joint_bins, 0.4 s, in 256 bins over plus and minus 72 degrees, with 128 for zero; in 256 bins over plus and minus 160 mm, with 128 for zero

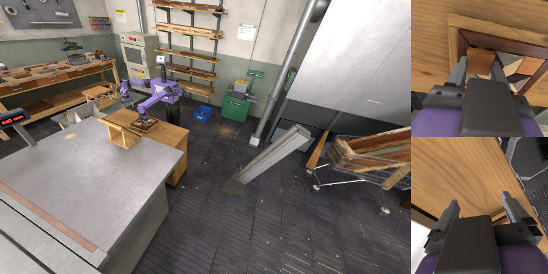R joints 79 72 105 120 50 117 -53, 434 -289 131, 0 0 -100, -87 49 0, 94. L joints 117 5 40 74 -25 -70 63, 573 66 77, 0 0 -100, 1 -100 0, 53. Torso joints 740. Base. Camera 1637 1173 1115, -73 -24 -64, -39 92 10

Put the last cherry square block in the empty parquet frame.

128 128 128 128 128 128 128 255 128 128 128 128 128 128 127 117 128 128 128 128
